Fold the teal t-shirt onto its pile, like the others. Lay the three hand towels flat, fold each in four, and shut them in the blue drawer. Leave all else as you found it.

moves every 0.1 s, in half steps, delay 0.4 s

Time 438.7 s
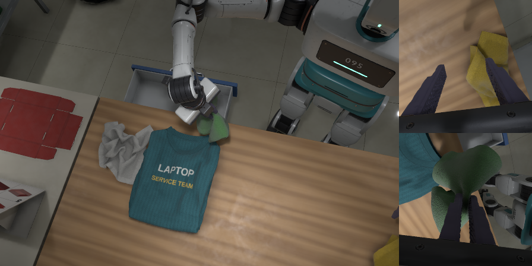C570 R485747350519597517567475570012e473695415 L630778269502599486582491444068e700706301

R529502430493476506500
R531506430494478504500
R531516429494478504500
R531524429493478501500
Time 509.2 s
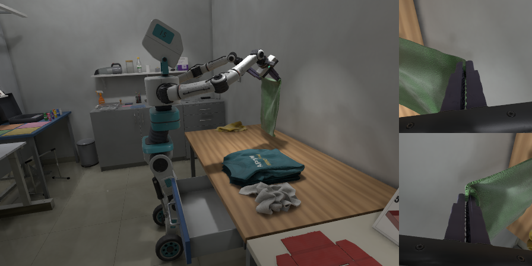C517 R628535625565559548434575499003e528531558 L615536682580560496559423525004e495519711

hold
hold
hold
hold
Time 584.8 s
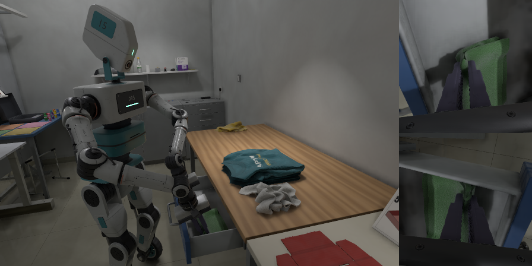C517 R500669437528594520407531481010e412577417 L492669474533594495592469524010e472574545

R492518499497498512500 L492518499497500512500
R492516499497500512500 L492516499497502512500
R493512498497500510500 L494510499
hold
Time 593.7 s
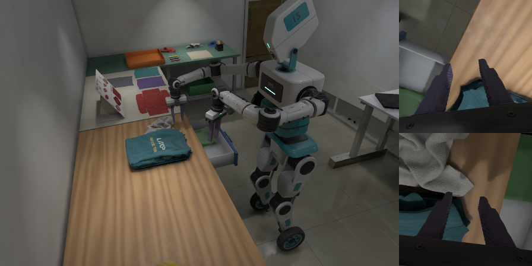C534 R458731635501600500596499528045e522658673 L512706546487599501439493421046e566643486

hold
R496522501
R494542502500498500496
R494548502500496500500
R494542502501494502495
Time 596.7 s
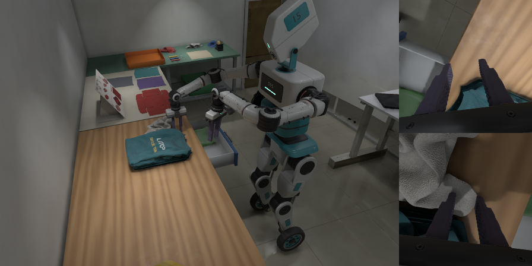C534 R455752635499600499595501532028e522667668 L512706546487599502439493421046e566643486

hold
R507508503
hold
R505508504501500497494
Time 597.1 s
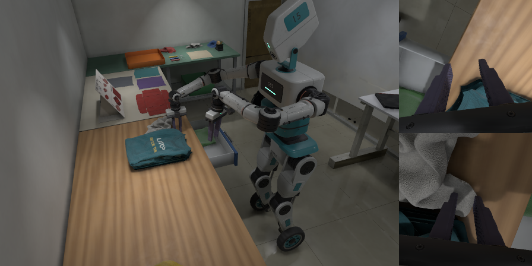C534 R455752635499600499595501532023e522667667 L512706546487599502439493421046e566643486

hold
hold
hold
R505508504502500499494
hold
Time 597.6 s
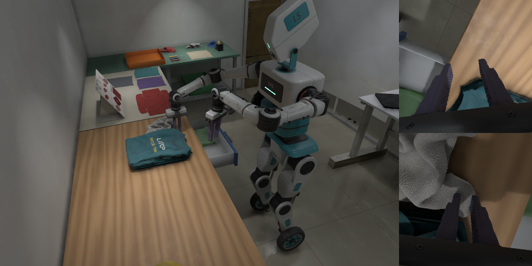C534 R456752635499600499595501532018e522667668 L512706546487599502439493421046e566643486

hold
R504508502502500496500
R506508501502500496494
R506508501501500497494
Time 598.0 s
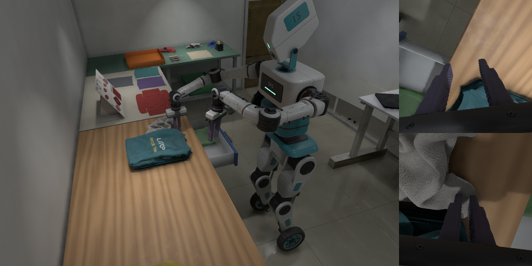C534 R456752635498600499595502532012e522667668 L512706546487599502439493421046e566643486

R505508504501500497495
hold
hold
hold
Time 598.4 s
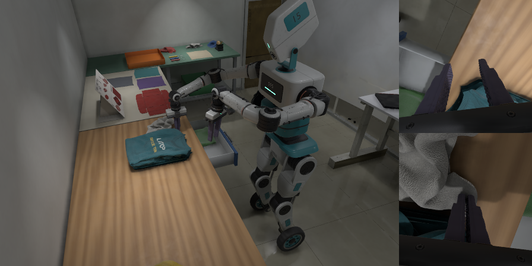C534 R456752635499600500595501532003e522667668 L512706546487599502439493421046e566643486

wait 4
R504502502
R504496502
R501490502
R501484502501500497515
R500480500498500501500
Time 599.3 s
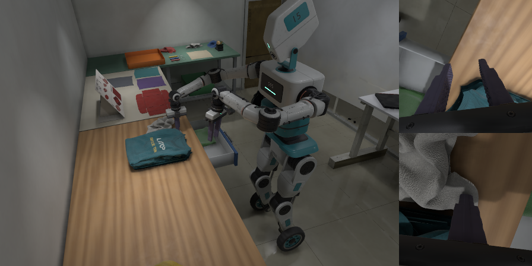C534 R456752635499600500595501532000e522667668 L512706546487599502439493421046e566643486

R499478498497500507530
R500478500498500508500
R503476501498500508533
R506474501497500509500
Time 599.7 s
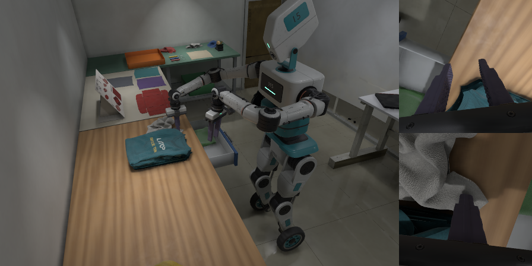C534 R456749635500600500595500532000e522666668 L512706546487599502439493421046e566643486

R506476501496500508500
R504484502498500504500
hold
hold
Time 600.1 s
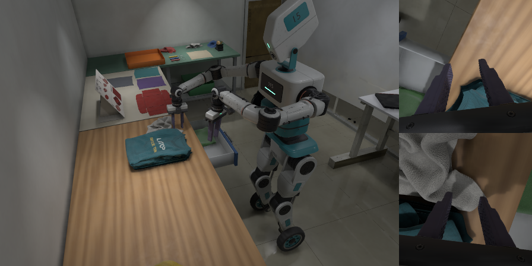C534 R456744635494600498594506532045e524664674 L512706546487599502439493421046e566643486

hold
R500518500501498497500
R499534503502496496500
R499538503501496494500
R501530502501496494500
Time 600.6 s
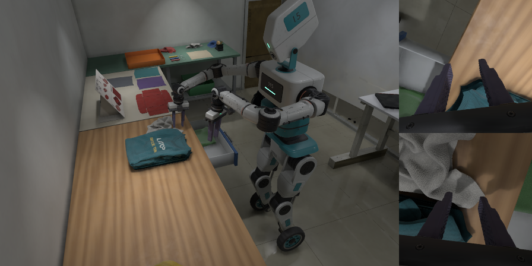C534 R457741636491600497594510532045e526663678 L512706546487599502439493421046e566643486

R500524500
R500522500
R501518502
R500514500
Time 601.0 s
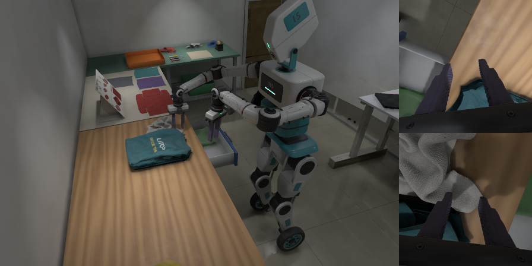C534 R457747636494600498594507534045e525665675 L512706546487599502439493421046e566643486

hold
R501506502
hold
hold
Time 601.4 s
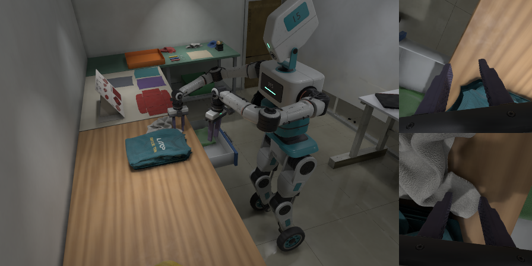C534 R457751636495600498593505535045e524667673 L512706546487599502439493421046e566643486

R502510503502498499493
R505512504502498499490
hold
R508510504
R512510507500500500490
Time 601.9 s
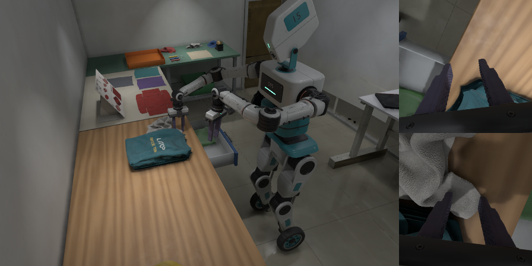C534 R457752636494600498593506535045e524667673 L512706546487599502439493421046e566643486

R513512506500500500490
R513512506502500499496
R512510507502500499490
R512510507500500500500
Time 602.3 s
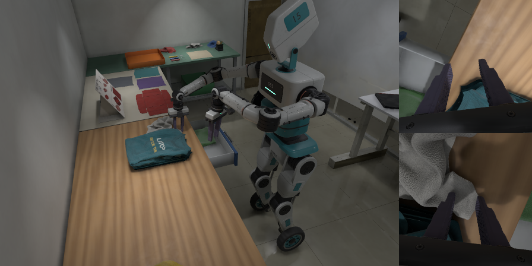C534 R457752636493600498593507536035e525667674 L512706546487599502439493421046e566643486

R512512507500500500493e505494511
R512512507500500500500
R513510506498500501494
R513510506499500503494
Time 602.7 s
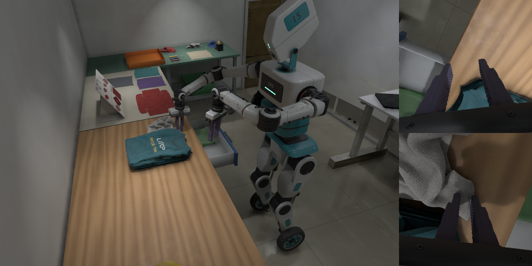C534 R459752636491600497593509536017e526667677 L512706546487599502439493421046e566643486

R512510507498500504500
R511510505499500503500
R508508504499500503500
R507508503500500500500
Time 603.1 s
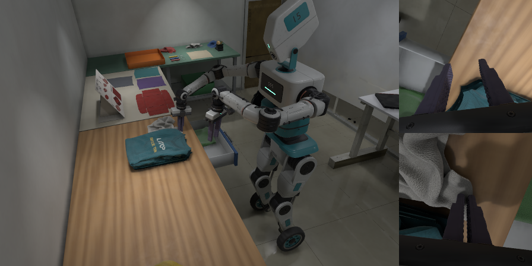C534 R460752637488599495592513536005e529665682 L512706546487599502439493421046e566643486

hold
hold
R501496504
R498484508
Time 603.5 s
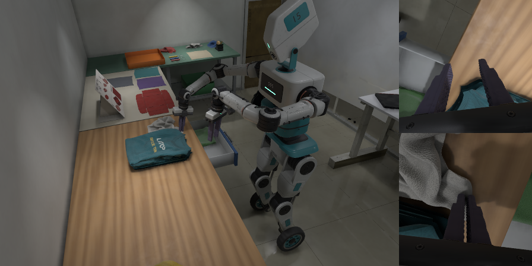C534 R461752638484598494592517536004e530665684 L512706546487599502439493421046e566643486

R496476508
R494472506
R493470504
R493470504
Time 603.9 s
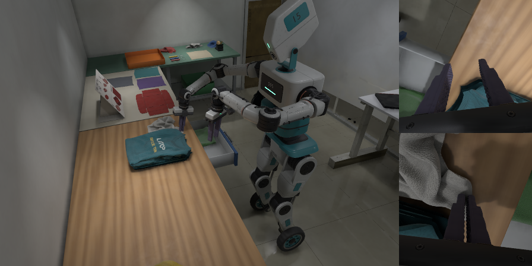C534 R461751638484599494592517536004e530665684 L512706546487599502439493421046e566643486

R493472504
R493474504
R495484503
hold
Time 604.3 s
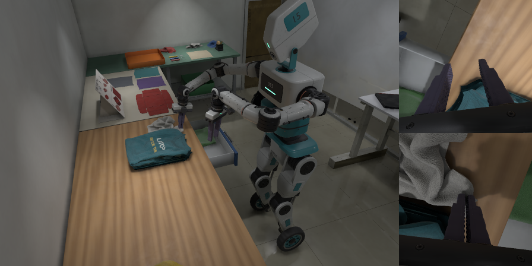C534 R460746639485599494592516536004e531663685 L512706546487599502439493421046e566643486

R500500500
hold
R498496501
R489478505499500503500
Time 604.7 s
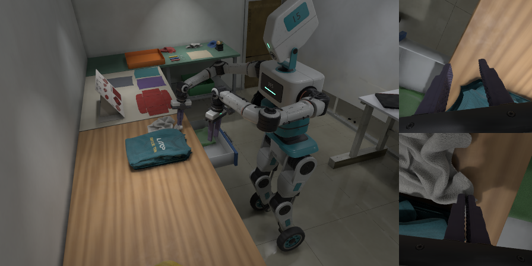C534 R459740640485599494592516536004e530661686 L512706546487599502439493421046e566643486

R478458507501500504500
R473448510500500507500
R473448510500500507500
R474448512499502506500
R475446509499502506500
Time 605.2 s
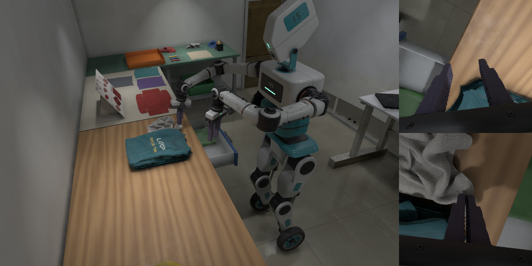C534 R458739641484599494592517536004e530661686 L512706546487599502439493421046e566643486

R475444509502500506500
R477444508502500506500
R478444507500500507500
R478444507500500507500
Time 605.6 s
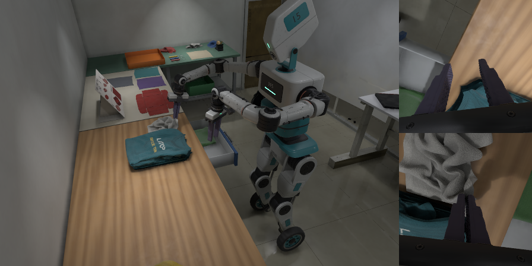C534 R452727643479598494591522535004e530657686 L512706546487599502439493421046e566643486

R478442507500502507500
R477440505498502508500
R477438505499500510500
R476436506499500510500
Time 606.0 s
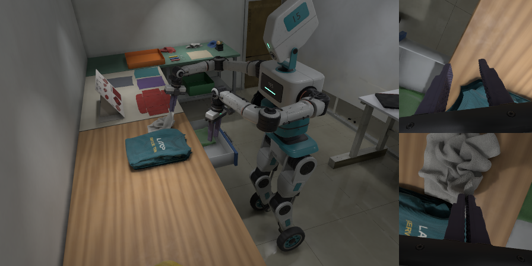C534 R447715645474597494590526535004e529654686 L512706546487599502439493421046e566643486

R474434505501500509500
R476436504501502509500
R477434505499502510500
R480434506498500508500e497470492
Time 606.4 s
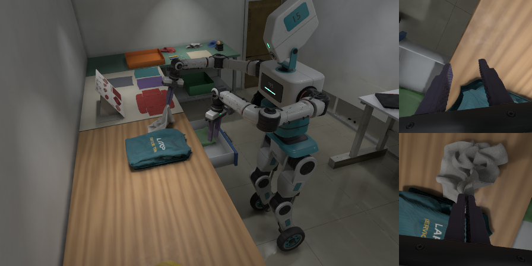C534 R442701646468595494588532534003e529650685 L512706546487599502439493421046e566643486

R481434503499500510500
R481434503499502510500
R483434504499502510500
R488434503499500510500
